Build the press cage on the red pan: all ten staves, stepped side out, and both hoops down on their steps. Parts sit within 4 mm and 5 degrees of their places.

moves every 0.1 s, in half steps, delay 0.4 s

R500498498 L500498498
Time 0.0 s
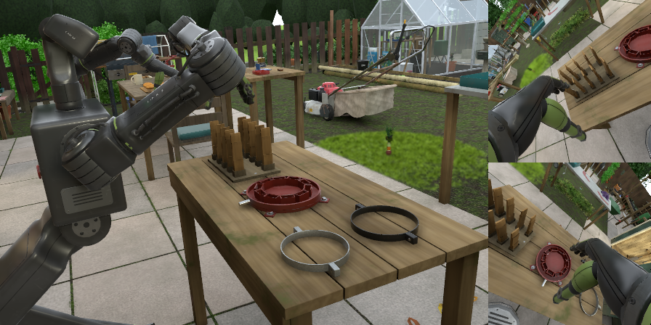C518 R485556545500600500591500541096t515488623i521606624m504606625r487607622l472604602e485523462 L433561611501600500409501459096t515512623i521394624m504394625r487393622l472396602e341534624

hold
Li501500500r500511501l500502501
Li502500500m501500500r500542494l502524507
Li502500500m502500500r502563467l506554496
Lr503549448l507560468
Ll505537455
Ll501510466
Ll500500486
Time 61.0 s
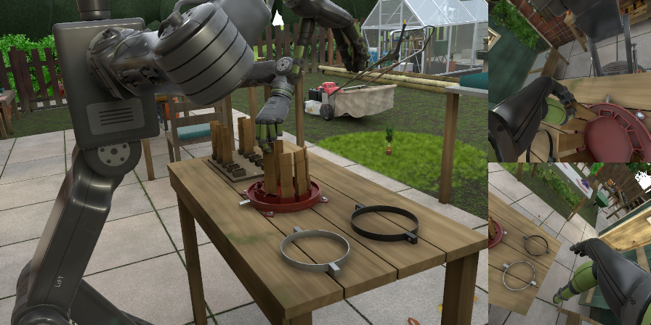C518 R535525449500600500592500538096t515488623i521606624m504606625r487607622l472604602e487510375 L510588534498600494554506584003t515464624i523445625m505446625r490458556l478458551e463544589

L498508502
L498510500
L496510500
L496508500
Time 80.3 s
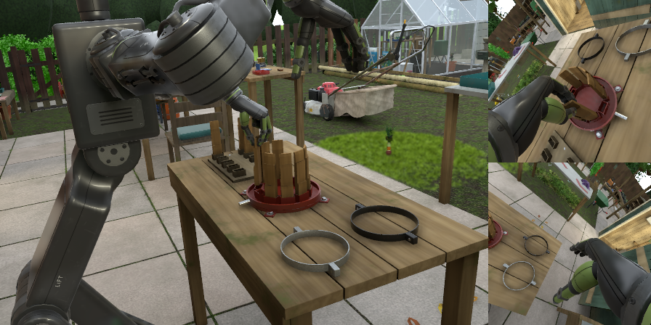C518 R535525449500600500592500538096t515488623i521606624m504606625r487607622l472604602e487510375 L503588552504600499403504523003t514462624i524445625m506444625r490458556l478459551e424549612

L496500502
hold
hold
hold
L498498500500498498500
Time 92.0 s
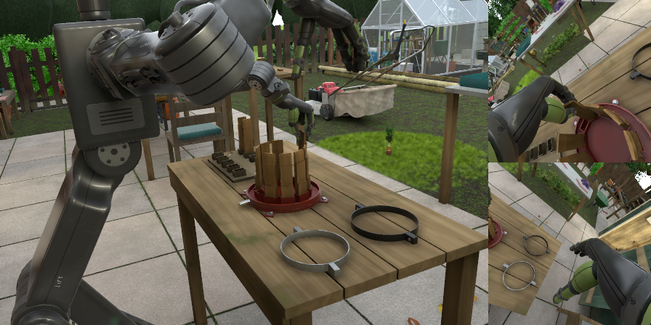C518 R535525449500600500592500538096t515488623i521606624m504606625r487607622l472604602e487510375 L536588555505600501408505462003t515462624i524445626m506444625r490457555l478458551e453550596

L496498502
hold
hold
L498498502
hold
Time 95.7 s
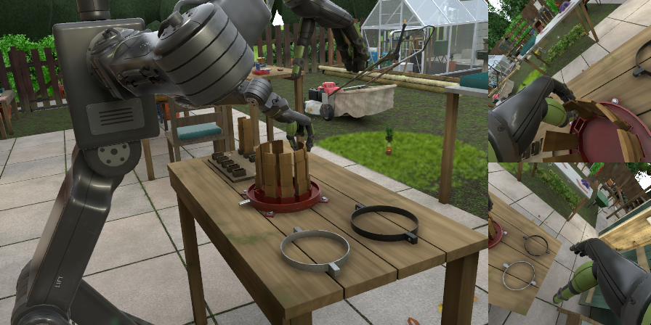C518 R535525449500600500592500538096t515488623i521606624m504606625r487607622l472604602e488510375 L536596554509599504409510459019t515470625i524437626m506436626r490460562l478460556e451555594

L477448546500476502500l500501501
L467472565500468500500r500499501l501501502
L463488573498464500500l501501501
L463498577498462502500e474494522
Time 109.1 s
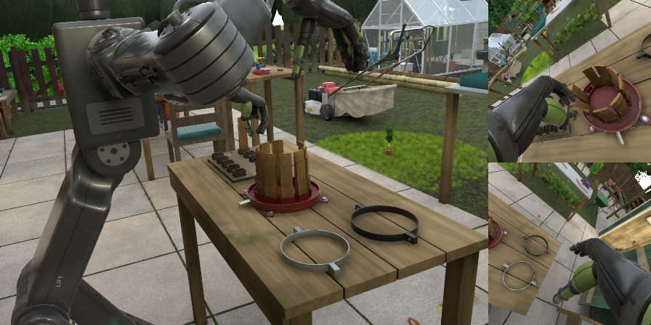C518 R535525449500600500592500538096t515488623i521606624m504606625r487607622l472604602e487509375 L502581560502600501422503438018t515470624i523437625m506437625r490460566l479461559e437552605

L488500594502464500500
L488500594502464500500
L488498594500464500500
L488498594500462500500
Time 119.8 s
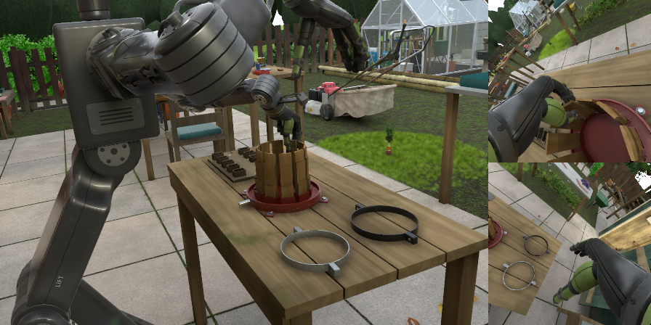C518 R535525449500600500592500538096t515488623i521606624m504606625r487607622l472604602e487510375 L529596563502600503445504417018t515469624i523437626m506437626r490460564l479461558e455556589

L496466500
hold
L498496502
hold
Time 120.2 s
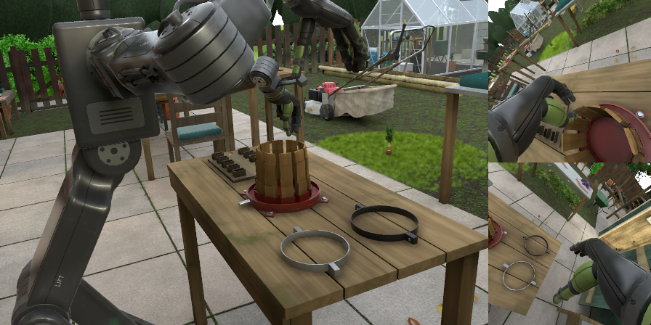C518 R535526449500600500592500538096t515488623i521606624m504606625r487607622l472604602e487510375 L529581563502600503445504417017t515470624i523437626m506437626r490460566l479461559e458550590

L498498502
hold
hold
Lt499501501i500497501m500501499
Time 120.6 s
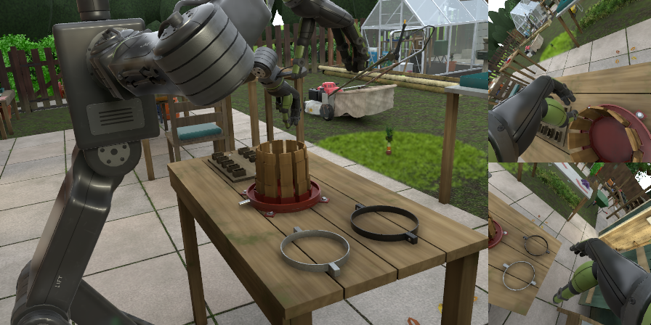C518 R535525449500600500592500538096t515488623i521606624m504606625r487607622l472604602e488510375 L529579562502600503445504417017t515470624i523437626m506437626r490460566l479461559e459549590

Lt499511502i499486503m500509492
Lt499526502i497471502m499519474
Lt500536499i494465498m500516461
Lt501531496i495473495m500508464
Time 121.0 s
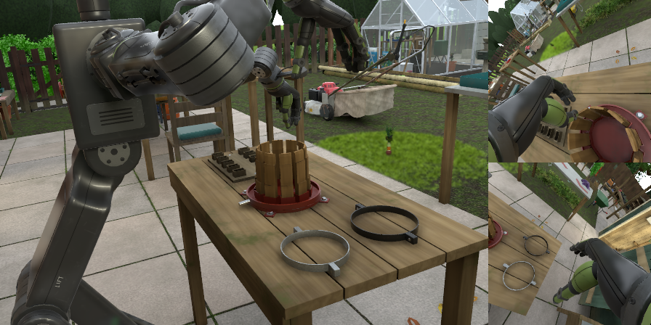C518 R535525449500600500592500538096t515488623i521606624m504606625r487607622l472604602e488510375 L529579563502600503445504417017t515470624i523437626m506437626r490460566l479461559e459549590

Lt501518496i495486496m501501480
Lm501501492
Lm501500495
hold
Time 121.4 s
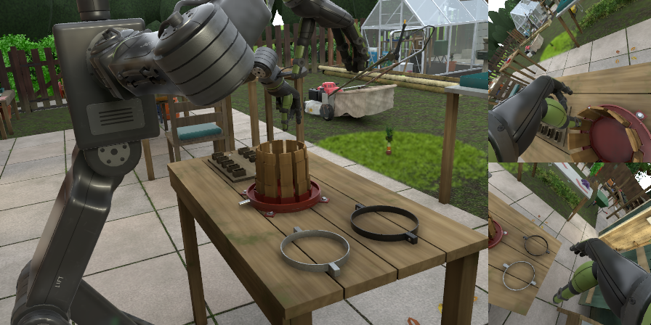C518 R535525449500600500592500538096t515488623i521606624m504606625r487607622l472604602e488510375 L529579563502600503445504417056t514501626i519403627m505457590r490460566l479461559e459549590

Lm500499498
Ri499500500m500490500r500497501
Ri497500500m500466493r500476499l501488505
Ri495500500m501446471r501442481l505457504
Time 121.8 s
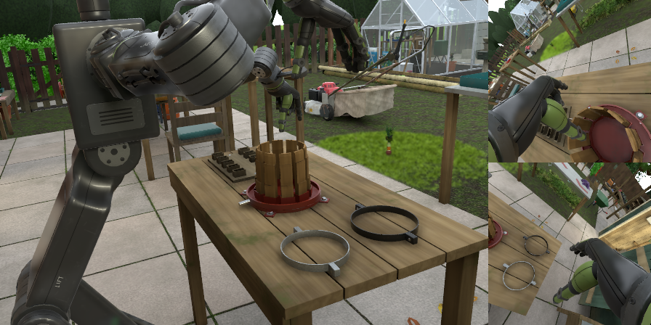C518 R535525449500600500592500538096t515488623i521606624m504606625r487607622l472604602e488510375 L529579563502600503445504417071t515512623i516394624m506457577r490460566l479461559e459549590

Ri495500500m502452457r502441455l507438480
Rm501475463r503465451l505452456
Rl503480459
Rm501498493
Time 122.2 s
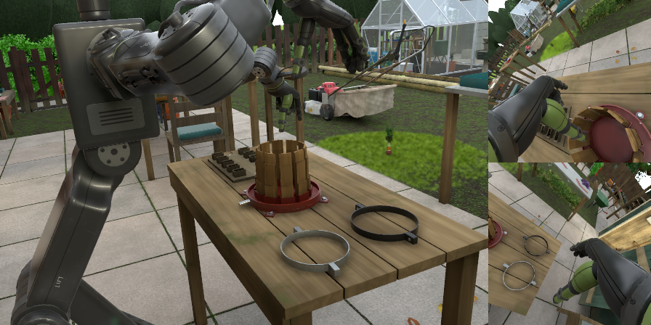C518 R535525449500600500592500538095t515488623i520606624m504591624r487598623l472601604e488510375 L529579563502600503445504417072t515512623i516394624m506456575r490460566l479461559e459549590

Rm501500495l500501492
Rr500500498
Rr500500498l500501497 B499495500
Rr500500498 B497485500
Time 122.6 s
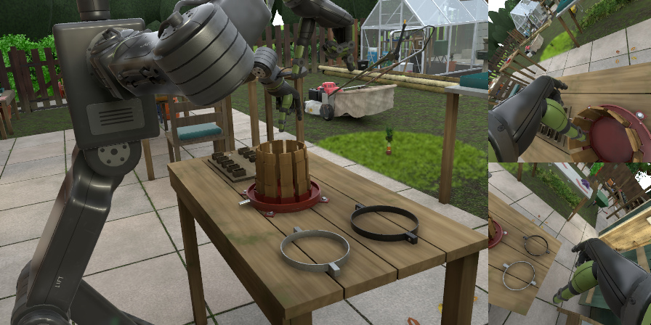C518 R535525449500600500592500538072t515488623i515605624m506544579r490540571l479538565e488510375 L529579563502600503445504417072t515512623i516394624m506456575r490460566l479461559e459549590

Rr500500498 B494473501
Rr500500498 B492462501
B490454500
B489450500
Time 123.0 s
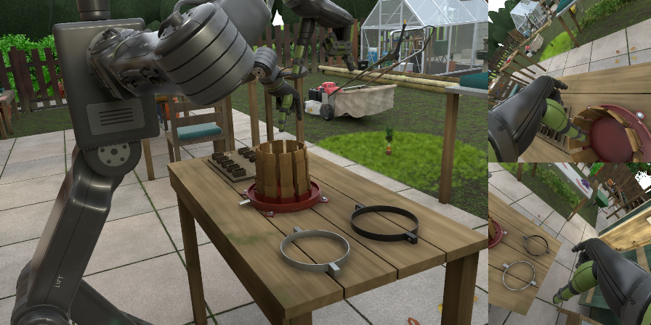C518 R535525448500600500592500538072t515488623i515605624m507544575r490540568l479539560e488510372 L529579562502600503445503417072t515512623i516394624m506456575r490460566l479461559e459549587

B489448501
B490450501
B490454501
B491461500
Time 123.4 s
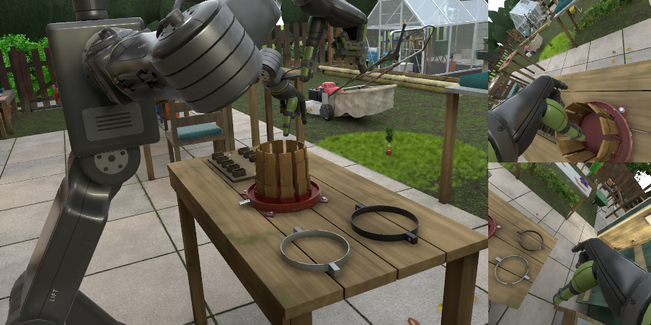C518 R539525430500600500592500538072t515488623i515605624m507544575r490540567l479539559e491510353 L533579544502600503445504417072t515512623i516394624m506456575r490460566l479461559e463549568

B493469500
B496479500
B498491500
hold
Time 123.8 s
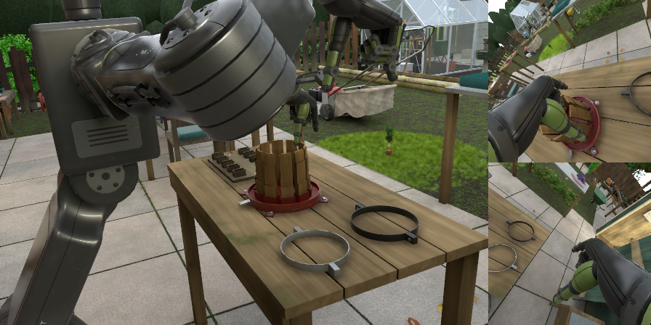C518 R543526410500600501592500538072t515488623i515605624m507544575r490540566l479539559e496510337 L536579524501600504445504416072t515512623i516394624m506456575r490460566l479461559e466549552

hold
hold
hold
hold
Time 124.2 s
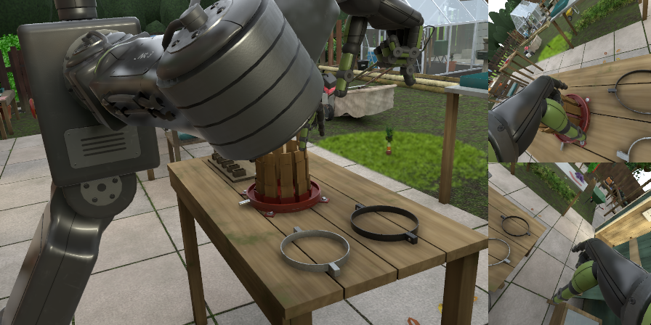C518 R545526400500600501592500538072t515488623i515605624m507544575r490540566l479539559e498509327 L538579514502600504445504416072t515512623i516394624m506456575r490460566l479461559e467549542

hold
hold
hold
R496496504 L496498504
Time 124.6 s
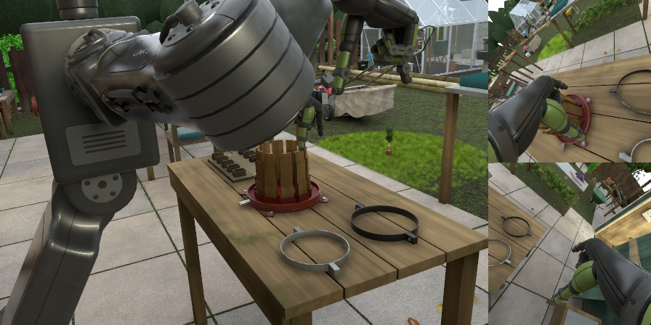C518 R544525401500600500592500538072t515488623i515605624m507544575r490540566l479539559e497510327 L538579515502600503445504416072t515512623i516394624m506456575r490460566l479461559e468549542

hold
Rt500501501i500498501 L498498498t500498501i500501501
R500504504t500512502i500483502 L502500498500502500500t500483502i500512502
R506514514502500500500t500512501 L504504502500504500500i500512502
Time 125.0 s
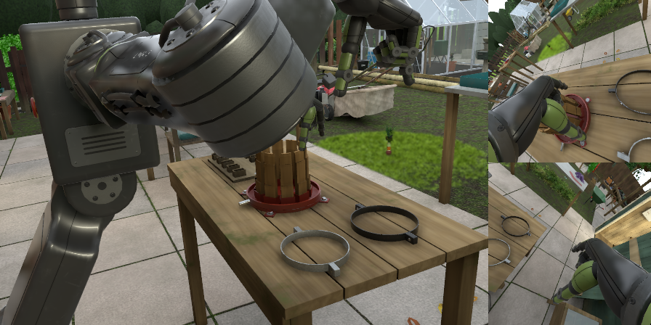C518 R545526401500600500592500538072t515488623i515605624m507544575r490540566l479539559e497510327 L538579515502600503445504416072t515512623i516394624m506456575r490460566l479461559e468549542

R514530530504500502500t500513501i500488500 L508508504500506500500t500488500i499511500
R523548544508500504500i500491499 L510512504500506500500
R531562556508500504500i500489500 L516516502498510500500i500502498
R535568559510500502500t500503498i500488500 L522522502498514500500t500498498i500507499
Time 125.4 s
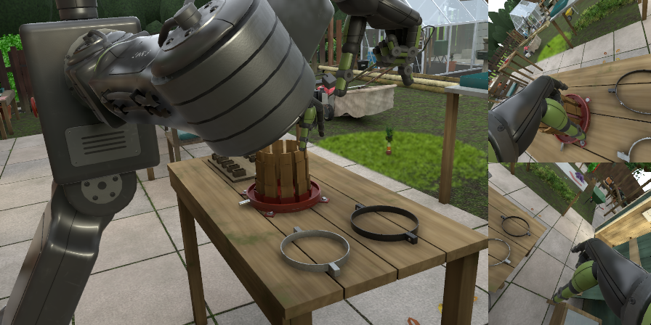C518 R545526401500600501592500538061t515493624i515594626m507544575r490540566l479539559e498510327 L539579515502600503444504417059t515504625i516404626m506456575r490460566l479461559e468549542

R537570561510500502500t500507499i500488500 L526528504500516500500t500490500i500511500
R535572561510500504500t500510500i500495500 L528528504500516500500t500488500i500511500
R535572561510500504500t500511500i500496500 L530528504498518500500t500489500i500512500
R535570561510500502500t500511500 L532530503498518500500t500491500i500505500
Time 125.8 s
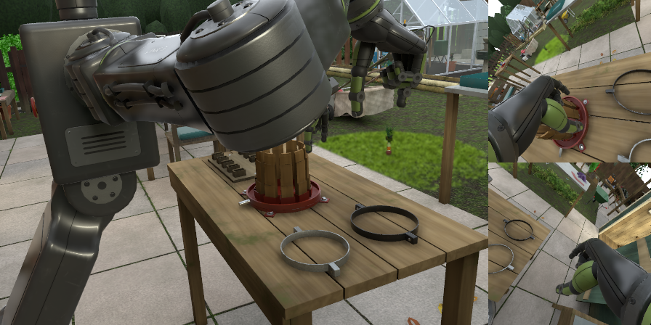C518 R551538412497600506592501539043t515504625i515580625m507544575r490540566l479539559e504511331 L542582515501600503439503421047t515496624i515411626m506456575r490460566l479461559e467550542

R535570561510502502500t500506500i500499500e541514541 L532532503498518500500t500493500i500505500
R537570561512502502500t500510498i501487497m500500498r500501498l500500499e541516543 L530532502498518498500t500498499i500506499m500500499
R537568561512500502500t500504500i500499500m499500500r500501500l501500500 L530530504500518498500t500497500i500503500m500500499
R535570561510500504500t501512498i502489498m500500499r500500499l500500499 L532530503500520500500t500497499i500504499
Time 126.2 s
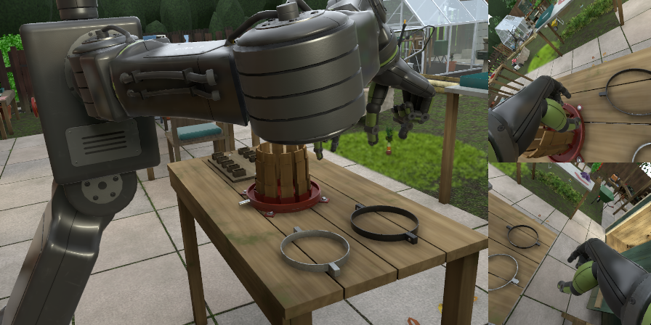C518 R560555425494599513592501539027t515516625i515572625m507544575r490540566l479539559e513514339 L549589516501600502429502430027t515483624i515426626m506456575r490460566l479461559e468551541

R537570561510500504500t500499501i500506501m500500501r500500501l500500501 L532532503498520500500t501492499i501508499m500500498r500500498l500500498
R537570561510500502500 L532532503498518500500t500500501i500499500m500500501r500500501l501500500
R537572561510502502500t499495501 L532534503500518500500t500502501r500500501l500500501
R537570561510502502500i499503500 L530534504500518500500
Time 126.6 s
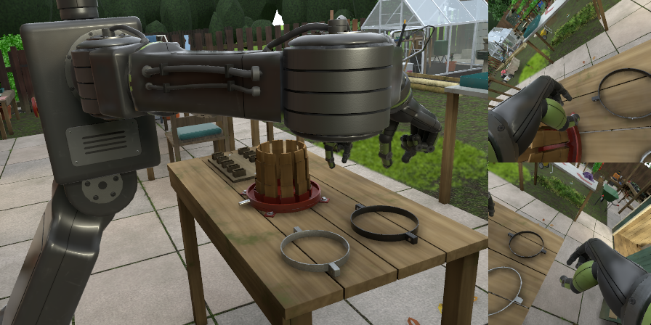C518 R568571439491597521592500539015t515525624i516566625m506544574r490541566l479539559e521519350 L557597516501600501420501440019t515478624i515430625m506457574r490460566l479461559e469552538

R537570561510500502500i499501500 L526536502498514500500
R537570561510500502500 L520536502500512498500
R537570559510502504500 L514538502500510498500
R535572557510502502500 L508538502500506500500e512502478
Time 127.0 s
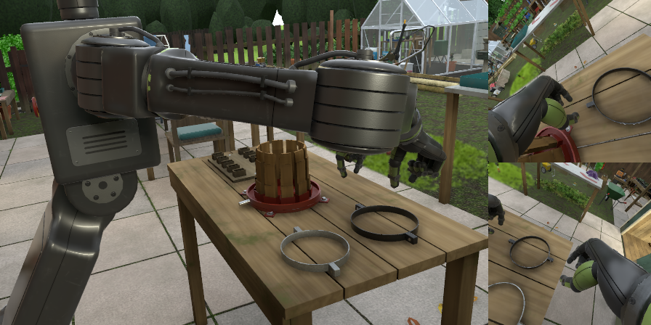C518 R577587453488595528592501538018t515524625i516570625m506544574r490540566l479539560e528527363 L565605517500600501412500453018t515476625i515431625m506457574r490460566l479461560e472552534

R527574548508500500500 L504532502500504500500
R517576532506500500500 L502522502
R508562516 L498518500
R504542504 L498514500
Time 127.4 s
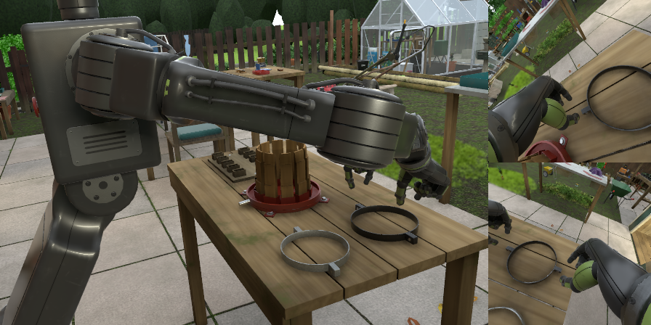C518 R584602464485593533592501539018t515524625i515570625m506544574r490541566l479539560e531535376 L569613517500600500408500460019t515477625i515430625m506457574r490460566l478461560e473554531

R500520500 L498508498
L496502500
L496498500
hold
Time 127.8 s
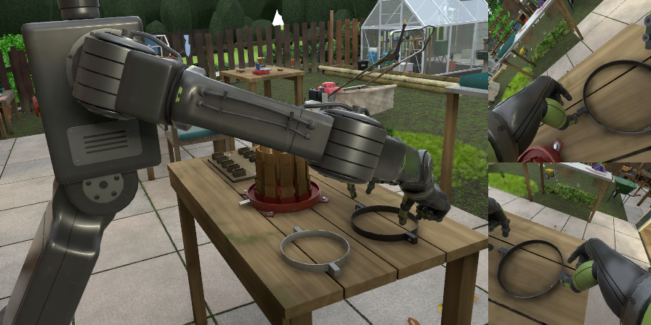C518 R589618472484591537592501539018t515524625i515570625m506544574r490541566l479539560e529545389 L570620518500600500408500462019t515477625i515430625m506457574r490460566l478461560e474554528

hold
hold
hold
R494494500 L498498498
R492492500
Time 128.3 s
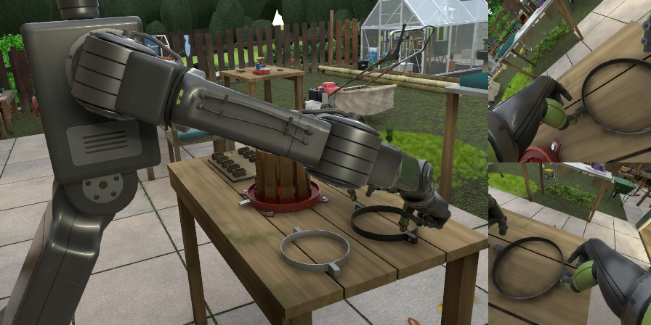C518 R589621472484591538592500539018t515524625i515570625m506544574r490541566l479539560e529546391 L570621517500600500408500462019t515477625i515430625m506457574r490460566l478461560e474555527

R494494500
L496496500
hold
R496498500
R496506498 L494506500
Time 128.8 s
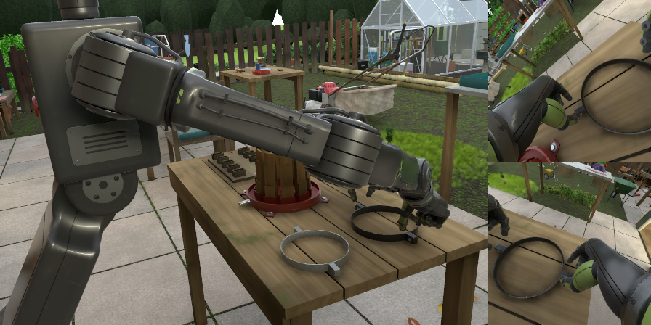C518 R589621472484591538592500539018t515524625i515570625m506544574r490541566l479539560e529546390 L570621517500600500408500462019t515477625i515430625m506457574r490460566l478461560e474555526

R496516494 L492516496
R496524492500502500500 L490524492
R496526492 L490524494
R496522494 L492522496
R496518500 L494520498498500500500
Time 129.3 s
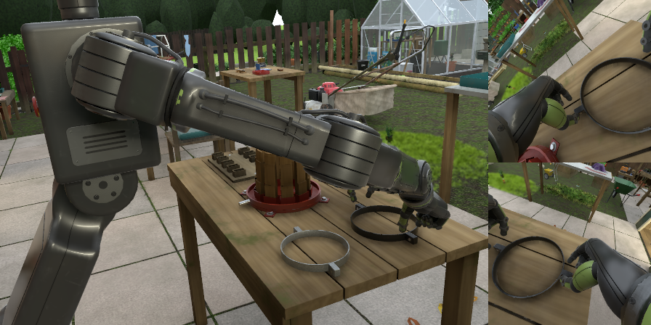C518 R589623471484591537592500539018t515524625i515570625m506544574r490541566l479539560e529547391 L570623517500600500408500462019t515477625i515430625m506457574r490460566l478461560e474556526

R496514502 L496514500
R494506502t500503500i500498500 Lt500497500i500502500
Rt499506500i500496500 L498500500t500494500i500504500
R494504500i500496500 Lt500494500i500504500
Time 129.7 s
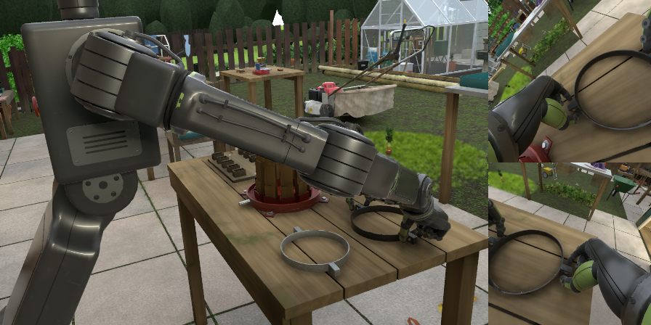C518 R589628470484591538593500538018t515524625i515570625m506544574r490541566l479539560e527550392 L568628516500600500408500462019t515477625i515430625m506457574r490460566l478461560e474558524

Rt499506500i500496500 Lt500495500i500504500
R496502500t499507499i500496500 Lt500495500i500505500
Ri500496500 L498500502t500495500
Rt499507499i500496500 L498502500t499495500i500505500
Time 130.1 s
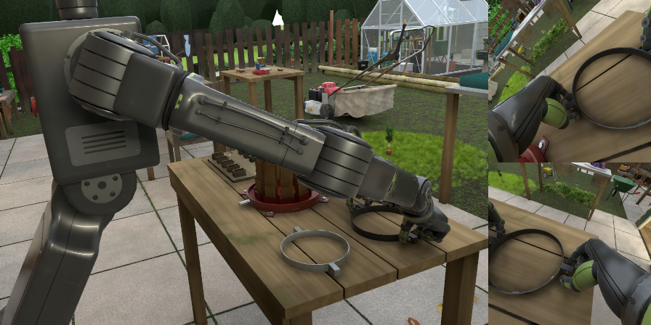C518 R589628470484591538593500538016t516525625i515568625m506544574r490541566l479539560e527551393 L568629515500600499408500462014t515473625i515432625m506457574r490460566l478461560e474558523

Ri500495500 Lt500495500i501505500
Rt499504500i500495500 Lt500494499i501506500
Rt499504500i501495500 L496502502t500493499i500500499
Rt499504500i501494500 Lt501494498i501507498m500500499l501500499
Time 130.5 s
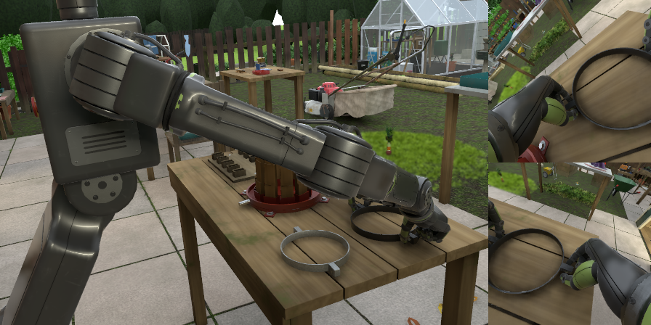C518 R589628470484591538593500538008t516530624i515563625m506544574r490541566l479539560e527551393 L569629516500600499408500462006t515468625i515437626m506457574r490460566l478461560e474558523

Rt500504498i501495498r500500499 L494502500500500500500t501487495i502514495m500500497r500500497l501500497
Rt500512496i502488495m500500497r500500497l500500498 Lt502481492i503522492
Rt501519493i503482492l501500497 Li504521492m500500497r500500497l501500497
Rt501521493i503482493m500500497r500500497 Lt502481493m500500497r500500497l501500497
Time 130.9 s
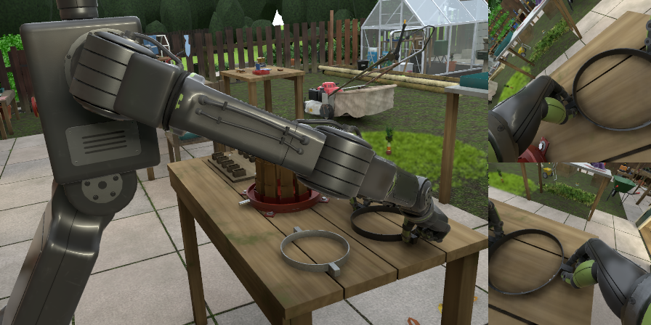C518 R589628470485591538593500538003t516533625i516559626m506544574r490541566l479539560e527551393 L569629516500600499408500462002t515464625i516438626m506456574r490460566l478461560e474558523

Rt501520493m500500497r500500497l501501497 Lm500500497r500500497
Rm500500497r500500497 Lm500500497r500500497l500500498
Rm500500497r500500497l500500498 Li501520492m500500497r500500497l500500498
Rm500500497r500500497l500500498
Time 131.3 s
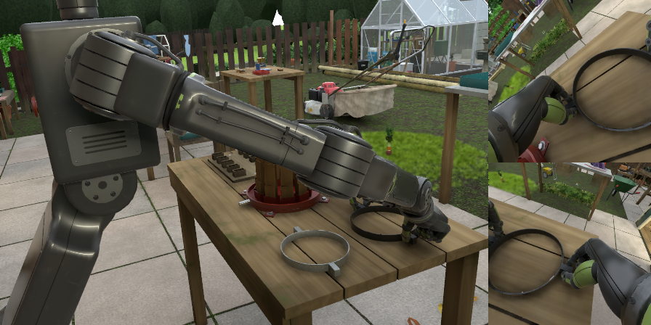C518 R589629470485591538593500538002t516534624i516557625m507544572r490540563l479539557e527551393 L568629516500600500408500462000t516463624i517440626m507456570r490460562l479461556e474558523

Lm500500497r500499498l500499498
R496490502m500500497r500501497l500501498 L496490500
R496476502 L496476502
R496456502t501516495i503486495m500500497r499501498l500501498 L496456502m500499498r499499499l500499499
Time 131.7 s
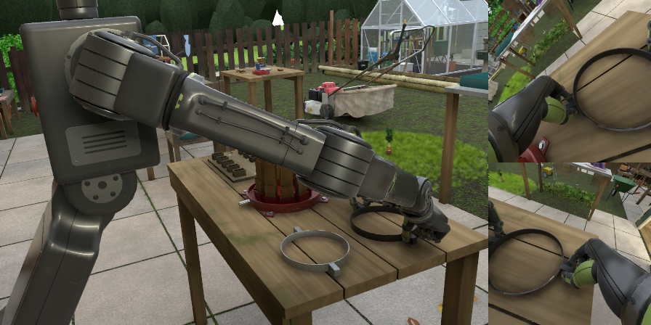C518 R589629470485591538593500538002t516534624i516557625m507544568r491540560l479540555e527551393 L568629516500600500408500462000t516463624i517440625m507456567r490460559l479461553e474558523

R492438500t500510497i501492497r499501499 L494438502
R484428508i501491497m500501498l500501499 L486428510498500498500
R476424516t500512496i501488495r500502499 L476426518494500498500r500499499l500499499
R466420527t501514496i502486495 L466424531490500496500
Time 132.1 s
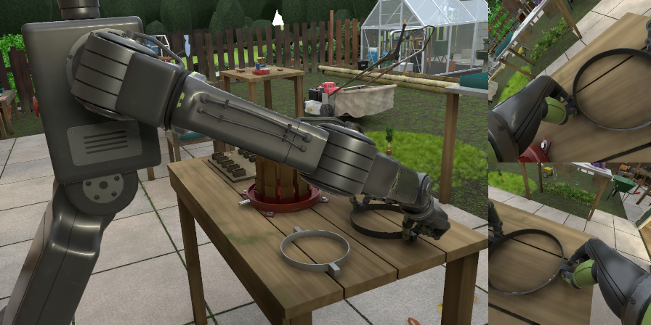C518 R589625470485591538593500538002t516534624i516558625m507544565r490541557l479541552e528548390 L568625516500600499408500462000t515463624i516440625m507456564r490459557l479460552e473558526

R459416535t501516495i502484494 L459418539488500496500e459478571
R455416539t501518493i503482493 L453416543488500496500e457472571
R455416541t502519493i504481492 L453414543486500494500
R453420543 L449420547486500494500
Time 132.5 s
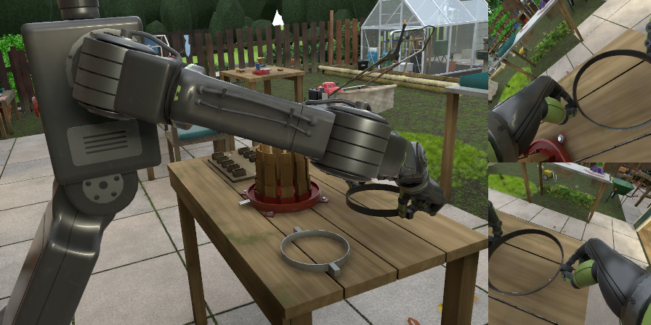C518 R585609474485591538593500538002t516534624i516558625m507545563r490543556l478542551e531540385 L564610519502600496408500462001t515463624i516440625m507455563r490458556l478458551e468555538

R445428547i503481492 L443428551486500496500
R437442555500498502500 L437442557486500496500
R431456561 L431458563486500494500
R427474565500498500500 L427476567486500496500
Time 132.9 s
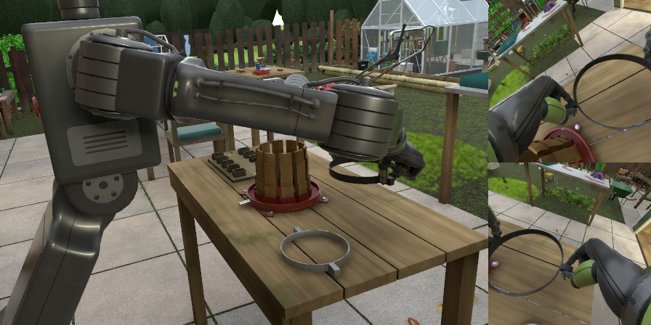C518 R576593482485591538593500537002t517535624i518558626m507545563r490543556l478542551e532534384 L556594527506599487408501461001t515463624i516440625m507455563r490458556l478458550e459551549

R425486567 L425488569488500496500
R425496567 L425496569488500496500e411478535
R425500565 L425500567488500496500
R423502565500498500500 L425502565488500496500
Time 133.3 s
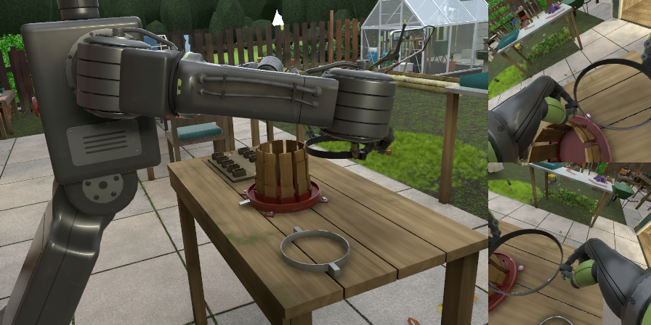C518 R561581496484591538592500538002t517535624i518558625m507545563r490543556l478542551e534530392 L540582542510597477408500461001t515463624i516440625m507455563r490458556l478458550e439546564

R425502563 L425502565490500496500
R429502561 L429502563490500496500
R433504557 L433504557490500496500
R453510539 L453510539
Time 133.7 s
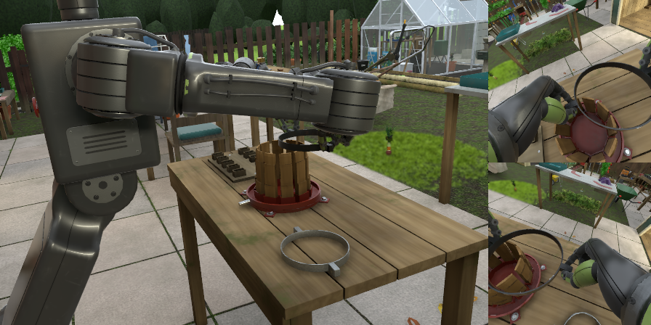C518 R544582512484591537592500539002t517535624i518558625m507545563r490543556l478542551e532532407 L523583557513594469408500461001t515463624i516440625m507455563r490458556l478458550e418541570

R476518516 L476518518496500498500
R494516502 L494516502
hold
hold
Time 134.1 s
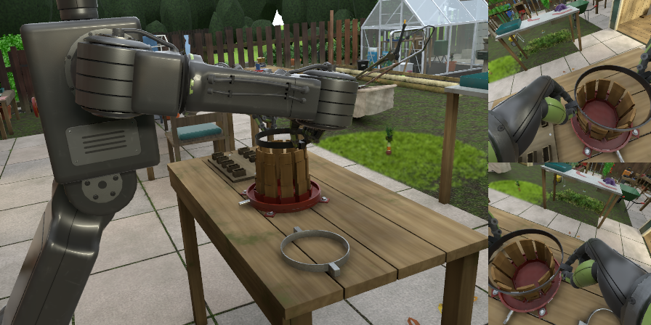C518 R530584524484592537592500539002t517535624i518558625m507545563r490543556l478542551e528535420 L510584570516592463408500460001t515463624i516440625m507455563r490458556l478458550e404535572

hold
hold
hold
Rt502519493
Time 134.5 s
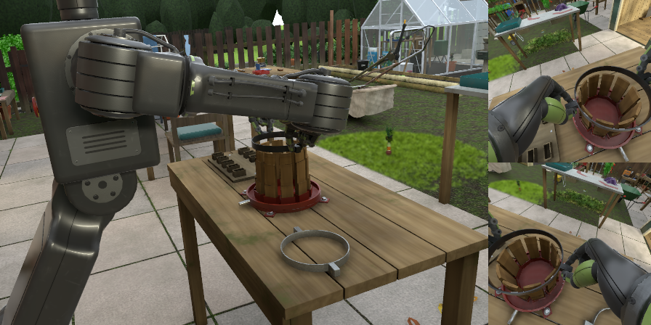C518 R530586525484591537592500539002t517535624i518558625m507545563r490543556l478542551e528536421 L509587571516591462408500460001t515463624i516440625m507455563r490458556l478458550e403536572

R502498494 L500496494
hold
hold
hold
